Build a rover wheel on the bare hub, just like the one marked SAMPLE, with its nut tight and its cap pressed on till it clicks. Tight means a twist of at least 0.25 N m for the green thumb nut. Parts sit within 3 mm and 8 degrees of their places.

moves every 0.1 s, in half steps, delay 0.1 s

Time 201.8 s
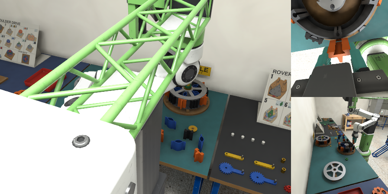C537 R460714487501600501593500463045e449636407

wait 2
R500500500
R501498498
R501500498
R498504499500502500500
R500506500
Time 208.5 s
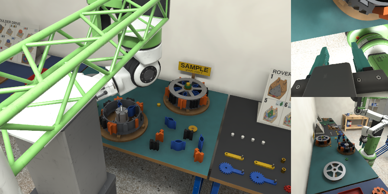C537 R421717486500600500593500462054e410637407

B481541499
B482541500
B482540500
B482539500
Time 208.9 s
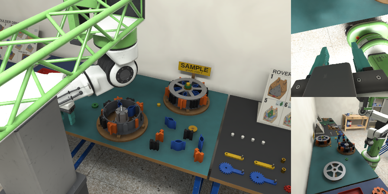C537 R402717486500600500592500462054e390637407

B483538500
B483537499
B484534499
B486531500
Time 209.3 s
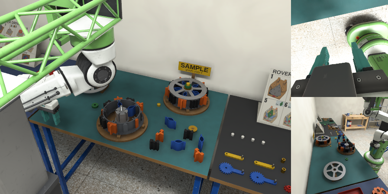C537 R384717486500600500592500462054e373637406

B487528500
B488525500
B490522500
B492518500
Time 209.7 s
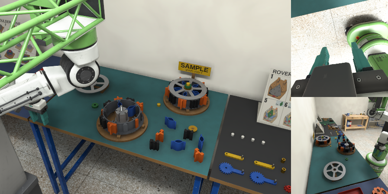C537 R372717485500600500592500462054e361637406

B494514500
B496510500
hold
hold
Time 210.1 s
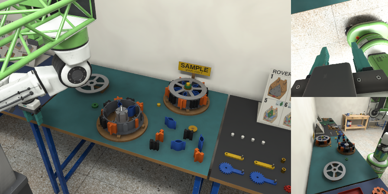C537 R367717486500600500592500462054e356637406

hold
hold
hold
hold
R514500507500500500505
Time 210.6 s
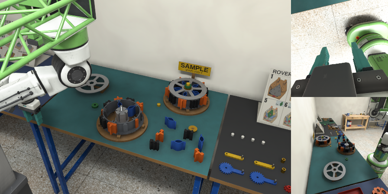C537 R367717485500600500592500462054e356637406

R534500513
R566500527500498500500
R592500535500496500500
R615500540500496500500
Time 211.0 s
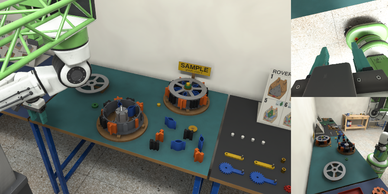C537 R377717489500600500593500463056e354641413

R626498538500496500500
R631498534500496500500
R630500528500496500500
R628500520500496500500
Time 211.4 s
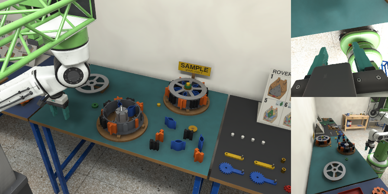C537 R404717497500600501594500466059e354654434

R627500512498496499500
R625500506498496499500e535554621
R626500502500496500500e534530640
R624500494500496500500e540508656
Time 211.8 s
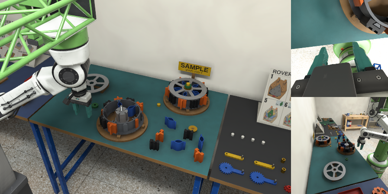C537 R431717499500600500595500468059e361665460

R623498485500496500500e557504657
R623498478500496500500e577502659
R623500474501496498500e600522631
R620500467499496497500e618552590
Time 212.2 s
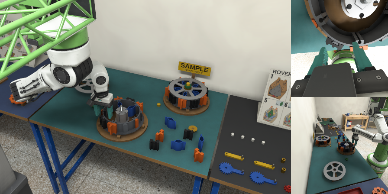C537 R457717496499600500596501471059e378667492

R619500459498494499500e630570557
R619500451
R617500446501496498500
R616502438501496498500
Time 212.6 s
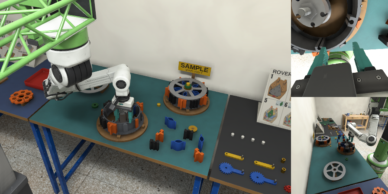C537 R482717486500600499597500474059e407682501

R612508433500496500500e642544503
R603526431500496500500e628508525
R590542437e609480541
R564540454501498498500e581472537
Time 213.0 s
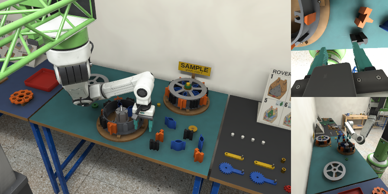C537 R504721472499600500597501478059e435685505

R540530472e551478524
R519516489e522488514
R507506497e504496505
Re496498502
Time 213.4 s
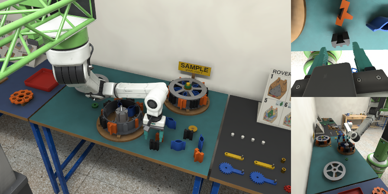C537 R512726467499600500598501478059e442683508

hold
hold
hold
R503508499e501496506
R506520499e505490511
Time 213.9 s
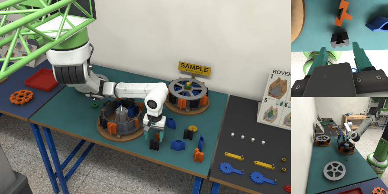C537 R512726467500600500598500478059e442682509

R504534501e503486514
R500544500e497494508
R500538500
R501526498500500500474
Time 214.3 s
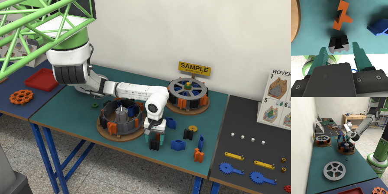C537 R513734467500600500598500478059e442681510

R500514500
hold
R500500500
hold
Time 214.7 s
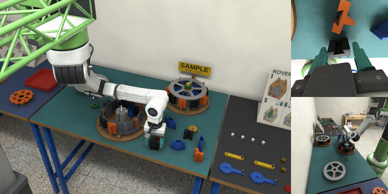C537 R513737467500600500598500478055e442681510

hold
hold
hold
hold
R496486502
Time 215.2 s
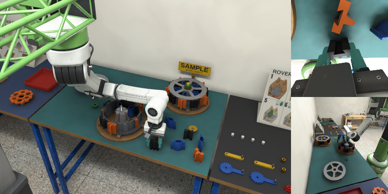C537 R513737467500600500598500478045e442681510

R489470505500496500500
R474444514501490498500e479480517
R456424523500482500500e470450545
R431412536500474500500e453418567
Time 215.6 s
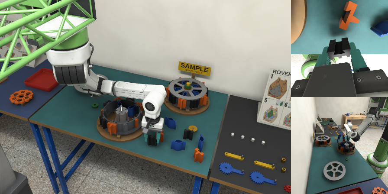C537 R507726470501600500599499485046e438676514

R411414547499468502500e429400568
R401426552499464502500e398416542
R401444552499462502500e379444509
R412472545499466502500e380468485
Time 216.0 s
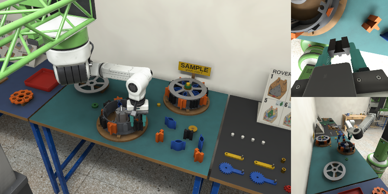C537 R491712479501600500600499507045e425662523

R431496536499474502500
R454514522501484503500
R475518512502490501500
R491512506
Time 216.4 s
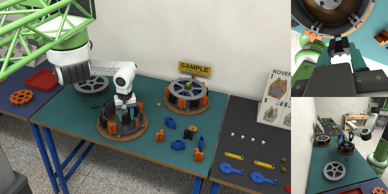C537 R478711485500600500597500523045e403657520

hold
R500500500
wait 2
R500498500498500499500
hold
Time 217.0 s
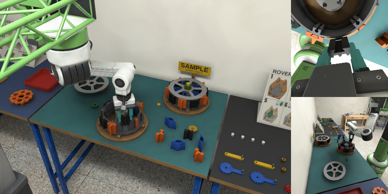C537 R477712486500600500597500524045e401657518

R500502500499502497500
R501506498
R500506500
hold
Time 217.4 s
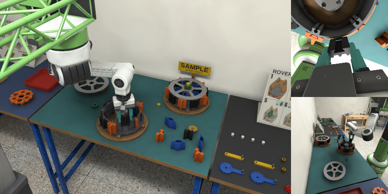C537 R477713486501600500597499524045e400657518

R500500500
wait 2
R500508500
R500520500
R500532500
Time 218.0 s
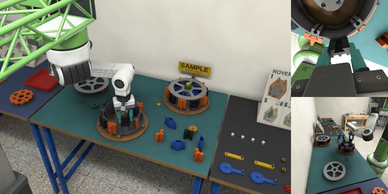C537 R477715486501600500597499524045e400658517

R500540500500498500500
R500542500
R499538497
R501528498
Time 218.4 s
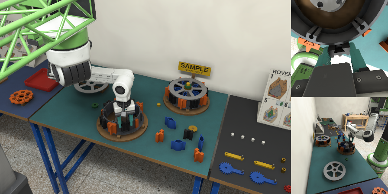C537 R477724486501600500597499524045e399662515

R500518500
R499510502
hold
hold
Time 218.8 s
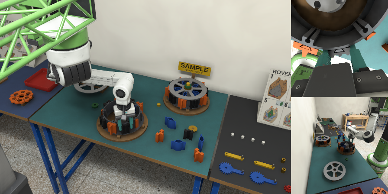C537 R477726486501600500597499524045e399662514

R500500500500500500510
R500500500500500500509
hold
hold
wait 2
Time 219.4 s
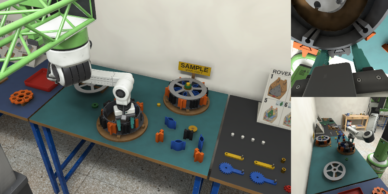C537 R477727486501600500597499524054e399662514

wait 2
R500482500e503488509
R501466498
R503462499
R509468497500502500500
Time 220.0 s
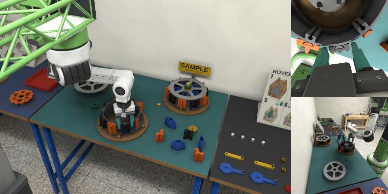C537 R478721486501600500597499524054e399660516

R532480495500504500500
R559492491499506502484
R590500488499510502500e610526525
R615500482500512500500e635526525
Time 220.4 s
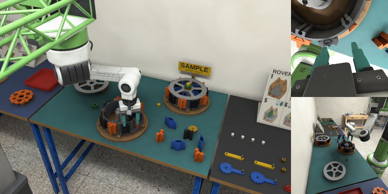C537 R489719484500600499598500520052e414664520

R629500480501514498500e648522516
R631500479501514498500e647514506
R633500480501514498500e644504497
R633500480500514500500e639494489
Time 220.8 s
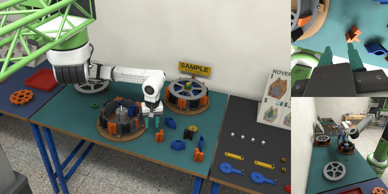C537 R516719480500600499600500510038e445667521

R633500480501516498500e632488482
R635500481501516498500e628482474
R635500481501514498500e625476467
R632502482501514498500e617474460
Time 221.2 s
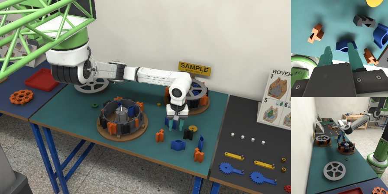C537 R545719475499600499600501499038e473663516

R624516484501514498500e605478454
R610530486501512498500e589484449
R580534491502508497500e562492457
R551528495502506497500
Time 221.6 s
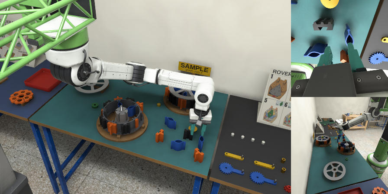C537 R567724471499600500600501491038e492659505

R523516501
R508504503
hold
hold
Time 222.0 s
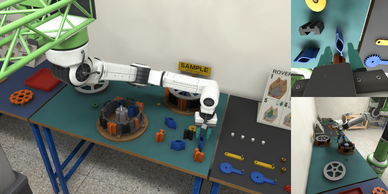C537 R570726471500600500599500489038e494659504

hold
hold
hold
R499500502
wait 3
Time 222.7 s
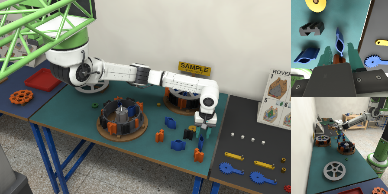C537 R570726472500600500599500489038e494660504

R501508498
R499520497
R499534497
R500544500
R500538500
